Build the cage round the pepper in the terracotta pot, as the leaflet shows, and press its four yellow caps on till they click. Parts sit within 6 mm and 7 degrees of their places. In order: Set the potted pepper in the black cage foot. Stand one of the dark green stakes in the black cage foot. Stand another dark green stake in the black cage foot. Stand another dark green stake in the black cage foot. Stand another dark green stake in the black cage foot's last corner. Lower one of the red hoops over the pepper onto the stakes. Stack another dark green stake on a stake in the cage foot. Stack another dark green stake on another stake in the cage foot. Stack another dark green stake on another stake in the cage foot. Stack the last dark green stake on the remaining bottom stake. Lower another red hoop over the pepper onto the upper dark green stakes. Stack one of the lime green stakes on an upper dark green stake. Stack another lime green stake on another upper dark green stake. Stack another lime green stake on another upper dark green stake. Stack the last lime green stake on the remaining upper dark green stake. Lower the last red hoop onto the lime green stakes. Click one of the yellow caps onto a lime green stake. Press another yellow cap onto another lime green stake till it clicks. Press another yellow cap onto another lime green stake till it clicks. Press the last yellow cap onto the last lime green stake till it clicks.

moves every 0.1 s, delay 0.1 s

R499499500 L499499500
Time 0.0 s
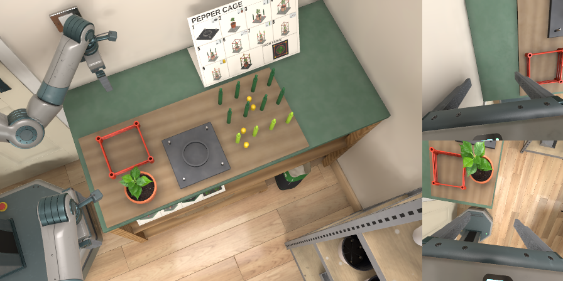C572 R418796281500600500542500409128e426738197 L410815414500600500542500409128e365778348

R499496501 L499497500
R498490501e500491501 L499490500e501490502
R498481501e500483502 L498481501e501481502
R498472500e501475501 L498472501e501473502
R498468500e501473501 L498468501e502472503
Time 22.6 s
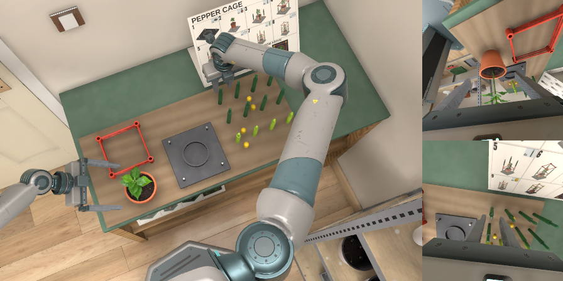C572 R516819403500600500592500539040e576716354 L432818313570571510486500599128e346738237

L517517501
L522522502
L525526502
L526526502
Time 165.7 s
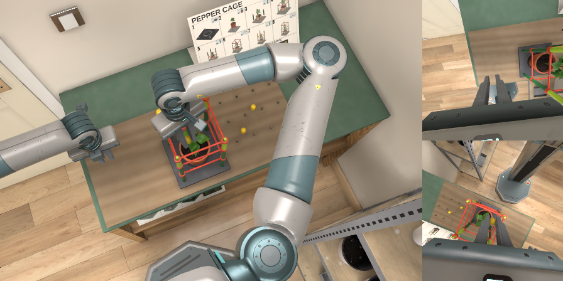C572 R490759331512598487421501438018e565693359 L428787328500600500592500540018e369688275

R488514484
R496513492
R499507497
R500504499
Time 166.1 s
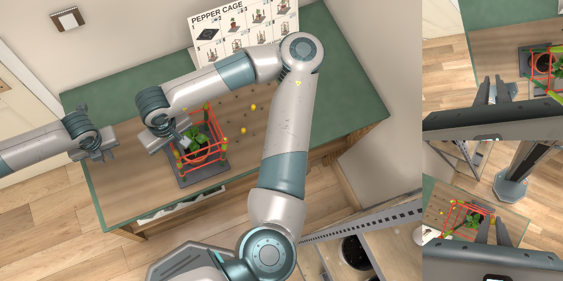C572 R484764324511598486421501438018e556695361 L429787328500600500592500540018e370688275

R499502499
hold
hold
R500499498
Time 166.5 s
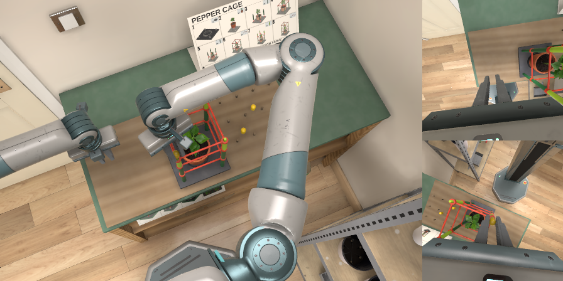C572 R483765325511598486421500438018e556696361 L429787328500600500592500540018e370688275

hold
hold
hold
R500504498
R500510498
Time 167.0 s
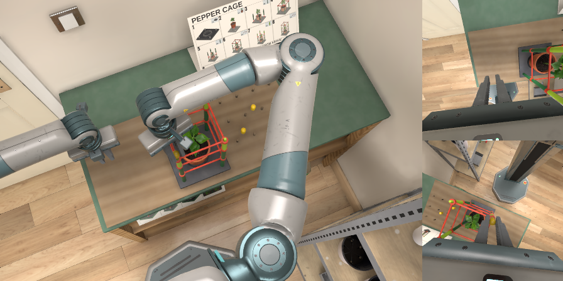C572 R484765324511598486421500438018e556696361 L429787328500600500592500540018e370688275

R500514498
R499515499
R499514499
R499511499
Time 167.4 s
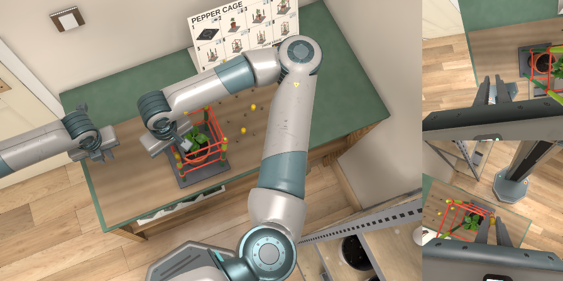C572 R484770324511598486421500438018e556699361 L429787328500600500592500540018e370688275

R500506498
R500502498
hold
hold
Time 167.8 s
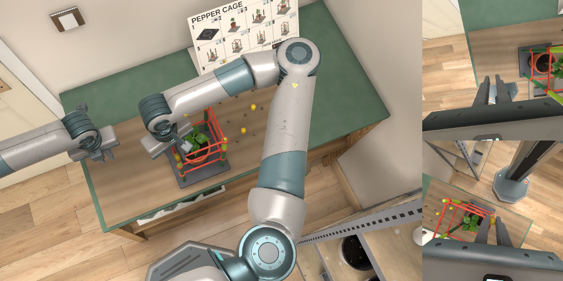C572 R484773324511598486421500438018e556701361 L429787328500600500592500540018e370688275

R500503499
R500506498
R500509498
R499509498
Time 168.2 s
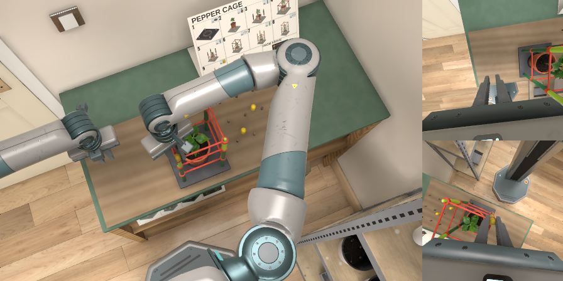C572 R484774325511598486421500438018e556702361 L429787328500600500592500540018e370688275

R500509498
hold
hold
R501504499
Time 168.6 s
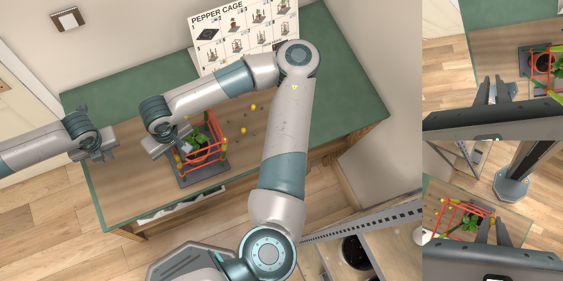C572 R483774324511599487421500438018e556702361 L429787328500600500592500540018e370688275

R501499498500500500520
hold
hold
hold
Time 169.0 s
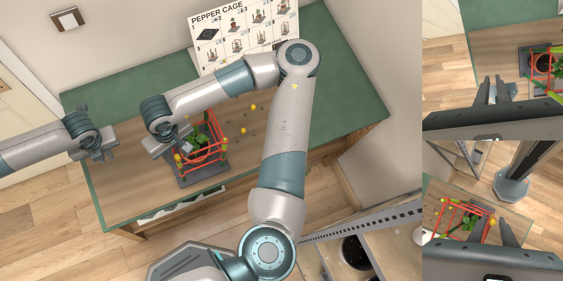C572 R484775325511599487422500438038e556702361 L429787328500600500592500540018e370688275

R500496497
R499490498
R501482500500500500494
R510475506e513484497 Le501502501
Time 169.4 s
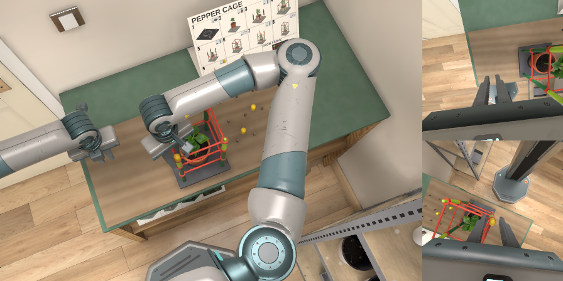C572 R484773324511599487421500438038e556702361 L429787328500600500592500540018e369688275

R521472514500499500500e528482493
R535477524500497500500
R545484532500494501500
R551493538501490501500
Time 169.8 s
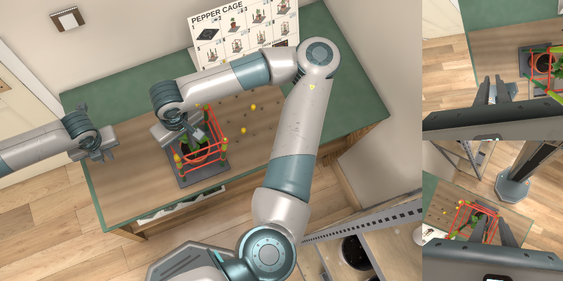C572 R492764331510599487423500436032e565696359 L428787328500600500592500540018e370688275

R551500540501486502500
R549507541502483502500
R547512542502482502500
R546518542502481502500e539507474
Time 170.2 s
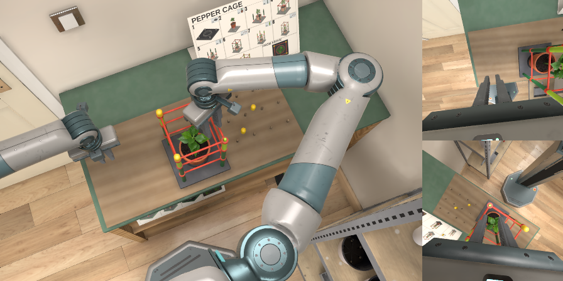C572 R508764344509599489433498426032e586698350 L429787328500600500592500540018e369688275

R544523542502481502500e534505477
R542528541502481503500
R539533540502481503500
R535537540502481503500
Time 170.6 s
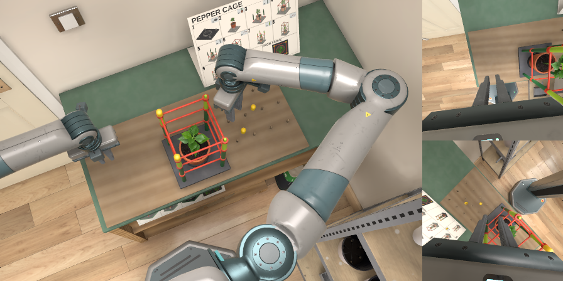C572 R526774362508599492455497411032e600700341 L429787328500600500592500540018e369688275

R532541539503481503500
R528545537503481503500
R525548536503481503500
R521550534503481503500
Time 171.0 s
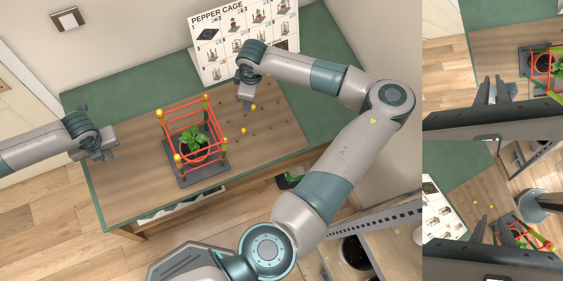C572 R536787375505600495474497403032e605703337 L429787328500600500592500540018e369688275

R518553532503482503500
R515556529503482503500
R512558528502482503500e482517513
R508559525502485503500e478517516
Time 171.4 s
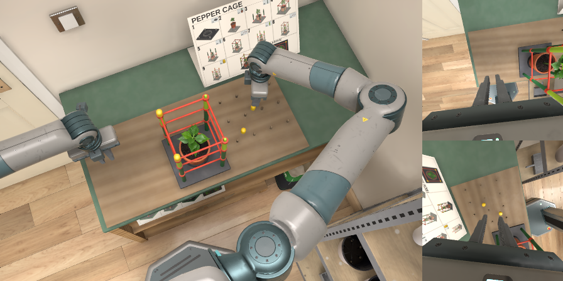C572 R544806387503600498497498400032e604708338 L429787328500600500592500540018e369688275

R505560522502488502500e474522517
R503561518502493501500e472527516
R500559513502496501500e471529515
R499548508
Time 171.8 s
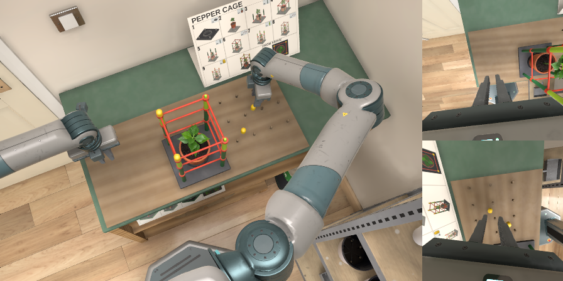C572 R547831397500600499513499401032e596715343 L428787328500600500592500540018e369688274

R498533503
R498517500
hold
hold
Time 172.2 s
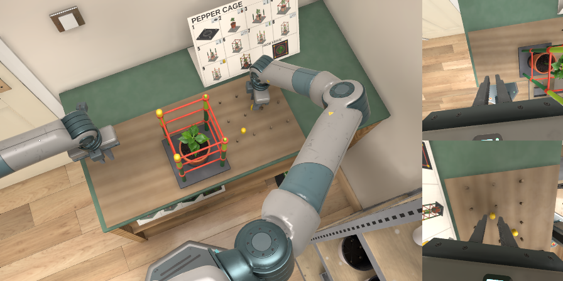C572 R547842398500600500514500401032e590722345 L429787328500600500592500540018e369688274

hold
hold
R499504499
R499511498
R499518498
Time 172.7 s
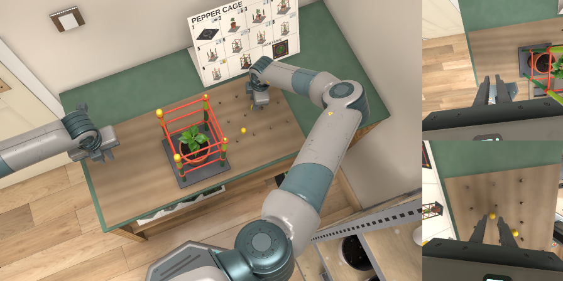C572 R547843398500600500514500401032e589722345 L429787328500600500592500540018e369688274

R500521498
R500519499
R500514499
R500507499
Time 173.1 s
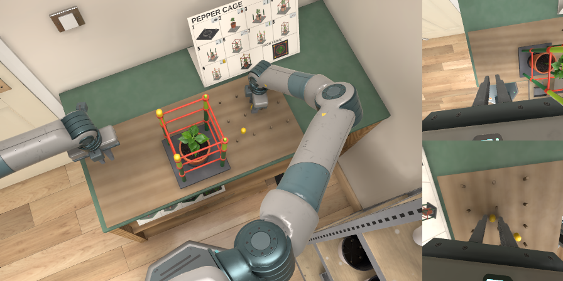C572 R547850398500600500514500401032e586727346 L429787328500600500592500540018e369688274

hold
hold
R500499498500500500468
hold
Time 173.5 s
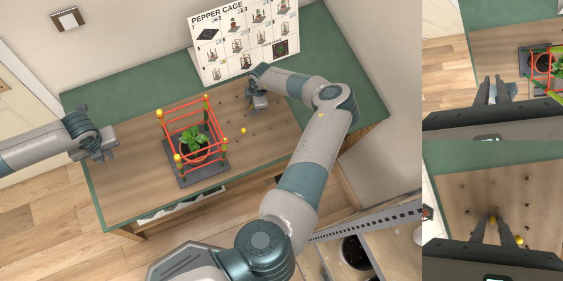C572 R547852398500600500514500401032e585728346 L429787328500600500592500540018e369688274

hold
R499498499
R499497499
R499490499
R499481498
